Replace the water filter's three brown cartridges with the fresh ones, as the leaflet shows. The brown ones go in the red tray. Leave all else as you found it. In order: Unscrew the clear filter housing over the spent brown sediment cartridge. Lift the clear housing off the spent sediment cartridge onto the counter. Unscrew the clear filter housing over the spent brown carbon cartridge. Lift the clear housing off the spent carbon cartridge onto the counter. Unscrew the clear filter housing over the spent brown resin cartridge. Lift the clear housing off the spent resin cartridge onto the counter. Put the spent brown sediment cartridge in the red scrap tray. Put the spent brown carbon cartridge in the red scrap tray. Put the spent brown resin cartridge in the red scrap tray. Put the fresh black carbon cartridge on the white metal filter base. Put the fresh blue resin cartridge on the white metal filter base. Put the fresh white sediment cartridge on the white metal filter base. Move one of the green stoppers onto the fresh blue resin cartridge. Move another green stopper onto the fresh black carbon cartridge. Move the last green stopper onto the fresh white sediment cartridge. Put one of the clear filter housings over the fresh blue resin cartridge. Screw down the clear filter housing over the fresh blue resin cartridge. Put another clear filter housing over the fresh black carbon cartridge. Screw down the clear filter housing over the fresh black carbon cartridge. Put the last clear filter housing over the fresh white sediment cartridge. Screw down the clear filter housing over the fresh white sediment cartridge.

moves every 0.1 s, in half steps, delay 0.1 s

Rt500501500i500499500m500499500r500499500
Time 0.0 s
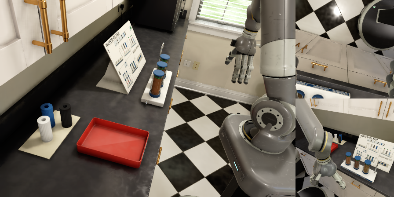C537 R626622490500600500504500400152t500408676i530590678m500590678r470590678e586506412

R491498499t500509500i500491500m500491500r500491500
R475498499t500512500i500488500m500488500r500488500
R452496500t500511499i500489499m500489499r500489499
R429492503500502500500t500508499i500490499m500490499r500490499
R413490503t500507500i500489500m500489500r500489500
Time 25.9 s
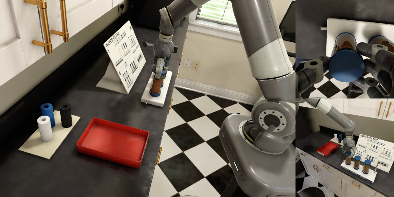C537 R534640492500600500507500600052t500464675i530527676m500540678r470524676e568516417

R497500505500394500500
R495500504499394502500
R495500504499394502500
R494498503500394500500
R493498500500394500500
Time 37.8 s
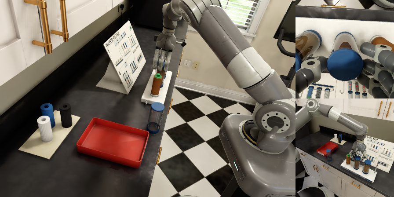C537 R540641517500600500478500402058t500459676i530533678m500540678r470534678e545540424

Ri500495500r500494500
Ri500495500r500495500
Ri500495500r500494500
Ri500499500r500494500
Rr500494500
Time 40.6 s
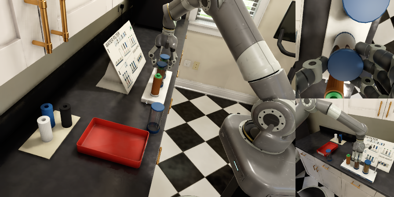C537 R540641517501600500598499518053t500462675i530525678m500538678r470519678e561530430

R498498503499398502500
R498498503502398501500
R498498503502398501500
R495498504499398502500
R495498504499398502500e536496518
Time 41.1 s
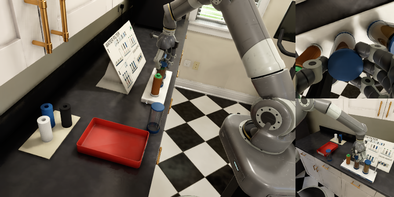C537 R540641517500600500547499588053t500462675i530525678m500538678r470519678e567528432

R496498502500398500500
R495498501500398500500
R495498501500398500500
R495498501499398502500
R495498501497398501500
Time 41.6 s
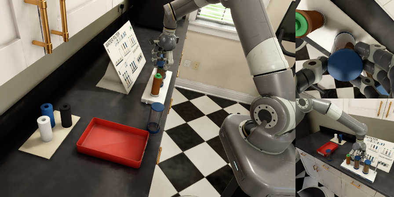C537 R540641517500600501452499588053t500462675i530525678m500538678r470519678e576527436

R494498499500398500500
R494498499500398500500
R495498497498398499500
R495498497498398499500e529504517
R495498497500398500500
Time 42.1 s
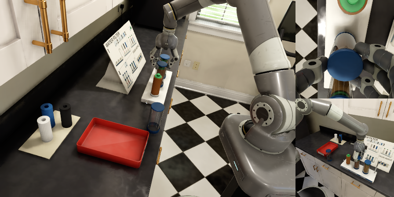C537 R540641517500600500400500507053t500462675i530524678m500538678r470519678e583527440

R498498496500400500500
R498498496500400500500
R498498496498398499500
R498498496498400499500
R499498497500404500500t500524493i500488496m500487497r500490496e529510514
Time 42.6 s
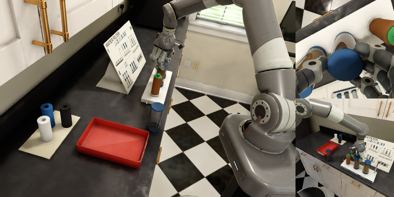C537 R540640517500600500440500420053t500462675i530525678m500538678r470519678e590528444

R499498497500418500500t500509498i500495499m500495499r500496499
R499498497500438500500t500499500i500501500m500501500r500501500
R501498498502466501500t500498500i500502500m500502500r500502500
Rt500497500i500503500m500503500r500503500
Rt500497500i500504500m500504500r500504500
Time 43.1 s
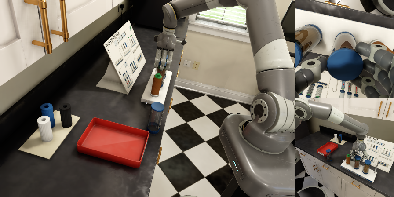C537 R539640517499600500494500400058t500459676i530526678m500540678r470521678e595530446

Rt500491500i500517500m500509500r500516500
Ri500520499m500506500r500525499
Rt500496500i500513500m500502500r500521500
R500500500500502500500t500501500i500504500m500497500r500510500
R498500499498524499500t500503500m500496500
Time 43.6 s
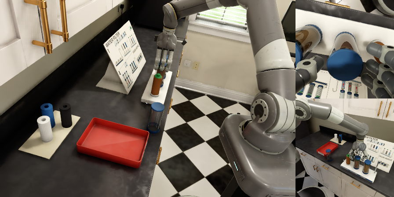C537 R540640517499600500493500400071t500452676i530544678m500547678r470544678e595530446

R498500499498550499500r500499500
R500500500500574500500
R502500501501594498500r500499500
R501500498500602500500e483494490
R498500499500602500500
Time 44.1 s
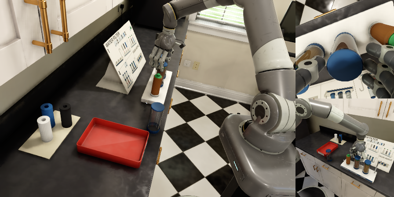C537 R539640517500600500426500432066t500454676i530543678m500543678r470543678e591529444

R500500500500602500500
R498498499500602500500
R501500498500600500500
R500500500500600500500
R500500500500602500500
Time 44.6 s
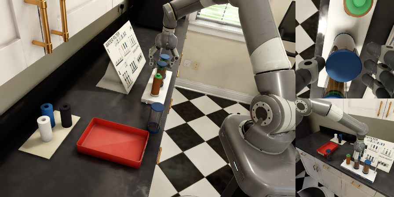C537 R540640517500600500401500515066t500454676i530543678m500543678r470543678e585527441

R500500500500602500500
R501500498500602500500
R500500500500602500500e481498489
R500500500500600500500
R500500500500600500500
